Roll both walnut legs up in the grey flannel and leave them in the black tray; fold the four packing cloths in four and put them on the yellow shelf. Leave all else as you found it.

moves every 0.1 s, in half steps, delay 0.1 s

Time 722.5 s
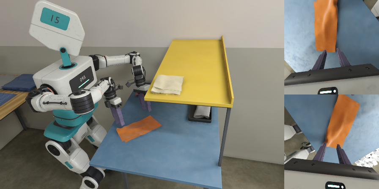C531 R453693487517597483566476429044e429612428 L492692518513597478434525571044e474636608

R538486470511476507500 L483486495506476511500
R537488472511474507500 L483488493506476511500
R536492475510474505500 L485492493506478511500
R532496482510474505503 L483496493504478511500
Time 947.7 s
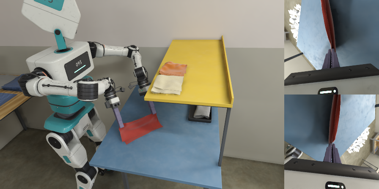C531 R455691477525586455543449425003e435603438 L503690504526586455457551574002e471624608

R480530533503500501500 L481530532503500501500
R481530532 L481530532503500501500
R483528531503500501500 L483530531503500501500
R485526529 L485526529
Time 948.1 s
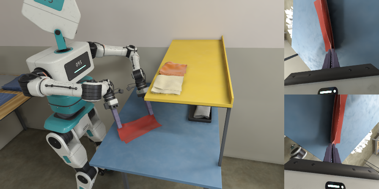C531 R451697484524587457543450425003e436609445 L498697511525587457457550575002e468625613

R485522524 L488522525
R488518519 L488518521
R490514518 L490514518
R491512516 L491512516
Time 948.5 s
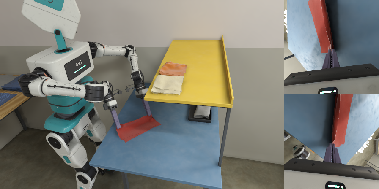C531 R448702490524587457543451424003e437613450 L495702517525587457457549575002e465626618

R493510511 L493510511
R494506506 L496506508
R497504503 L498504505
R499502503
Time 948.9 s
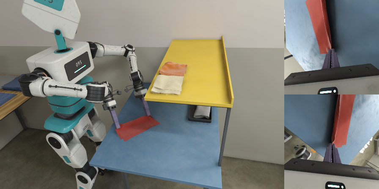C531 R446704492524587457543451424003e437615453 L494704520525587457457549575002e463626620

hold
hold
hold
R500498500503500501519 L500500500503500501520
R500496500 L502498499
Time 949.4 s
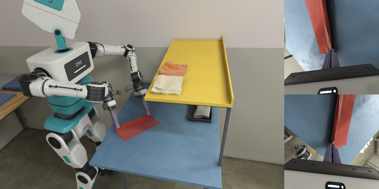C531 R446705493524587457543451424003e437616453 L494704520525587457457549575002e463626620

R500490500505500502500 L502492499505502502500
R499482503508500504500 L499484503508502506500
R499474503510500505500 L497472503510500505500
R499468503511500507522 L497466503511500507522
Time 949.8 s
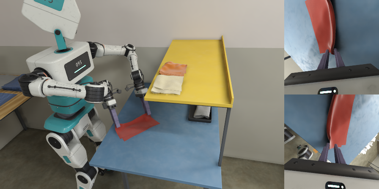C531 R446702493522589461544455423022e437614450 L494703520522589461456545578022e464625618

R499468504511498507500 L499468503511496507500
R501474502511494507500 L499472503510492509500
R507478495511484507500 L494476500508486512500
R513480489512478509500 L493480498508480512500
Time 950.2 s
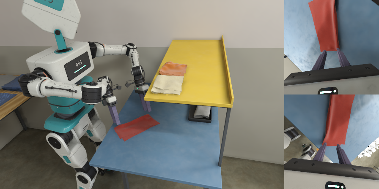C531 R446695493519594470549465421044e436610443 L493695521518593469450535579044e467622615

R521480482513476508500 L490482495507478513500
R529482475513474506500e478470436 L488482496507476513500
R534484469511474507500e474476439 L487484494507476513500
R536484468511476507500e473486442 L485486493508476512500
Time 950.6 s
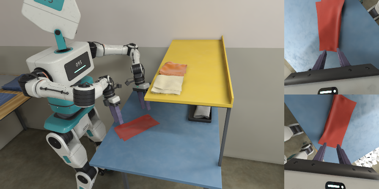C531 R451691489518597483566475429044e432605431 L491691520513596477434526571044e471621611

R538488470511476507500e470490445 L483488493508478512500e516492473
R538490470511474507500e470492451 L482488491507478513500e512492485
R534492475511474507500e475496458 L482492491506476511500
R532494482511474507503e479500469 L482496491506476511500e509500482
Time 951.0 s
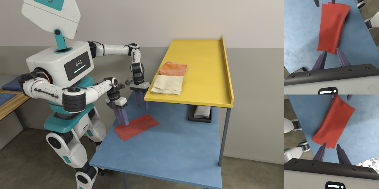C531 R459688482515599494579485441044e426603419 L487688519508598484421516559044e474620605

R530498488508474506500e488502483 L485498493503476509500e508504480
R525500491504474505500 L485498493503474508500
R523500494501472504500 L485498495500472506500
R523498494499470503503 L487498492497472503500
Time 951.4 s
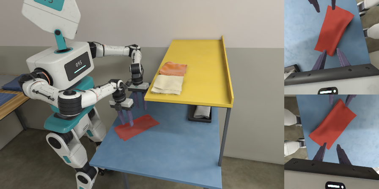C531 R465688480510599502590491457047e423603415 L484688517504599487410510543044e475621601

R522500497499472503500 L487502492499472503500
R522502497499472503500 L487502492499472503500
R520502497499472503500 L485502493499472503500
R520502497498472501500 L483502493497472503500
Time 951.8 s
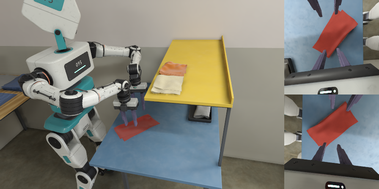C531 R470688479507600503597494478047e424604416 L481688515505599487403508522044e476622599

R521502499498472501500 L485504493497472503500
R521504499499472503500 L487504492497472503500
R520506502499470503500 L485504493499472503500
R520506503499470503500 L485506495499472503500
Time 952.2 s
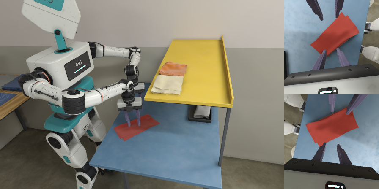C531 R474689478505600503600495500047e425605418 L477689514506599486400506500044e475624598

R518506504499472503500e510502518 L485506495499472503500
R519506506501472502500e510502518 L485506493498472505500
R517510507501472502500e510506518 L483510493497472503500
R516512509499472503500e512508523 L483512493497472503500
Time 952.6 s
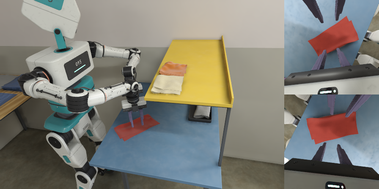C531 R479690480502600504598497522047e428605422 L474690512506599486402503479044e475626597

R517510511499472503500 L483510493499472503500
R517512513499472503500 L485512493499472503500
R515514514499474503500 L483516495499474503500
R513512514498478501500 L488512496499476503500
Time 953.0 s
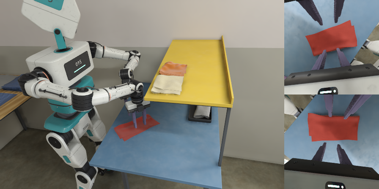C531 R482693482498600503591500542047e431608428 L470693511508599486409501458044e475630595

R508510512500482500500 L489510498499482503500
R505508507500488500500 L492506496498488501500
hold
R501500502
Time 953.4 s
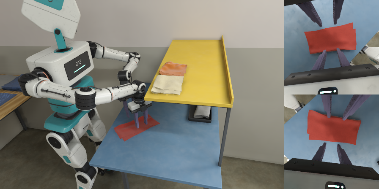C531 R484695484497600503585501552047e432610432 L468695510508599486415500448044e474632594

hold
hold
R503506501497498499500 L500506500
R503512501 L499512498
R503520503497496497500 L499516496
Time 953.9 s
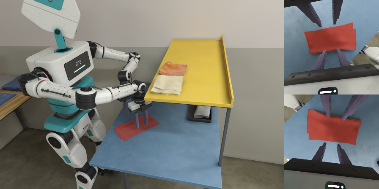C531 R484695485498600502585501553047e433610433 L468695510508599486415500448044e474632594

R505524502494496496500 L501516496501502502500
R503524503494496494500 L501518496
R504522501494496494500 L499518498500502500500
R503522501494496496500 L499516498
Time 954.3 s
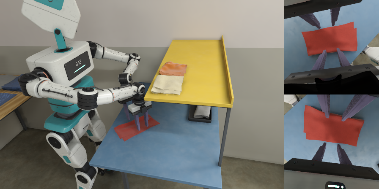C531 R485701485501600498583500555047e433612435 L468699509507599487414499449044e473634593

R503520501495496498500 L500512500
R500518500497498497500 L500510500503500501500
R500518500497500497500 L500510500
R499514498 L500508500
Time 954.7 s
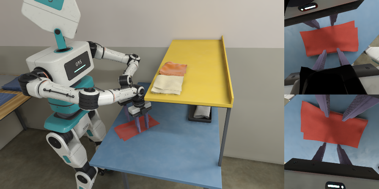C531 R485704485504600495582500557047e434614437 L468702509507599487414499449044e473635592

R500510500497500499500 L500504500
R500508500 L500502500
R500506500499500498500e503494503
Re503492501 Le505496496
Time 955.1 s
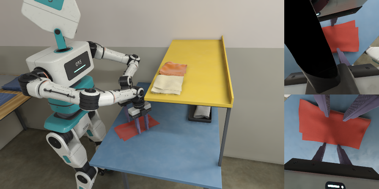C531 R485707485505600493582500557047e434615438 L468703509507599488414500449044e473636592

hold
L500500500
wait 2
R499500503 L500502500
R497502503 L500504500
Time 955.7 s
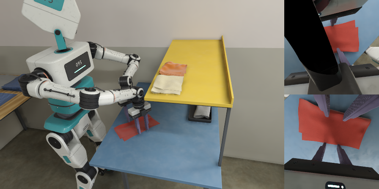C531 R485707485505600493582500557047e434614438 L468703509507599488414500449044e473635592

R496504506 L500506500
R498506505 L500506500502500499500
R499506503 L500508500
L500508500
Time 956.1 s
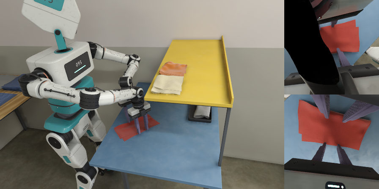C531 R484708486505600493582500557047e434614438 L468704509507599488414500449044e473636591

R500504500501500502497 L500508500
L500506500
R500504500500500500500
R500504500500500500496 L502502499
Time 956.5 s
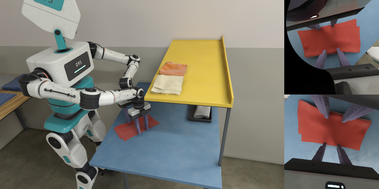C531 R484708486504600493582500557047e434615439 L468706509507599488414500449044e473636591

hold
R497504499500500500503
L500500500
hold
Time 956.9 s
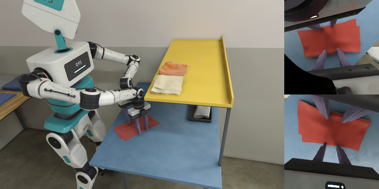C531 R484708486505600493582500557043e434615438 L468706509507599488414500449044e473636591

hold
hold
L500506500
L500514500
L500518500
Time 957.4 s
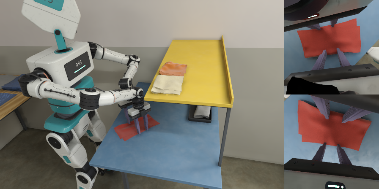C531 R484708486505600493582500557046e434615438 L468707509507599488414500449044e473637591

L500518500
L500516500
hold
L498512501
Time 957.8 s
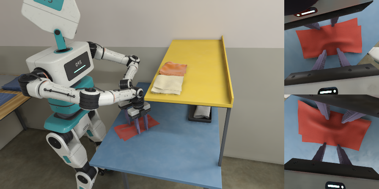C531 R484708486505600493582500557046e434615438 L468708509507599488414500449044e472638591

L498510501
L500508500
hold
L500506500500500500497
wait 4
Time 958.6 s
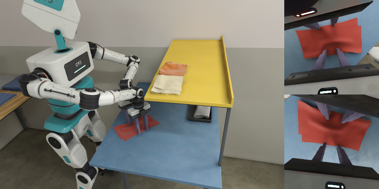C531 R484708486505600493582500557046e434615438 L468708509507599488414500449041e472638591

L498508501
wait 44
L501508502501500502495
hold
hold
hold
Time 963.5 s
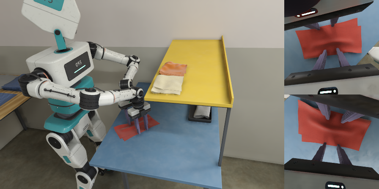C531 R484708486505600493582500557046e434615438 L468708509507599488414500449041e472638591

L498510501
hold
L499508503500500500494
hold
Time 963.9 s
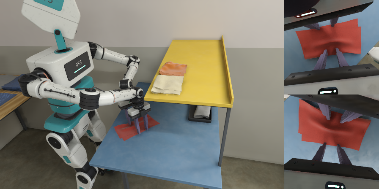C531 R484708486505600493582500557046e434615438 L468708509507599488414500449037e472638591

L499510503
hold
L499510503500498500495
hold
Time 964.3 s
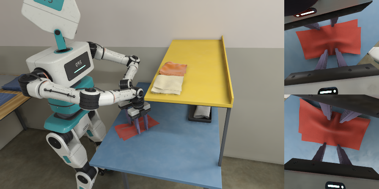C531 R484708486505600493582500557046e434615438 L468708509507599488414500449027e472638591

L499510503501500502500
hold
L498510501501500502495
hold
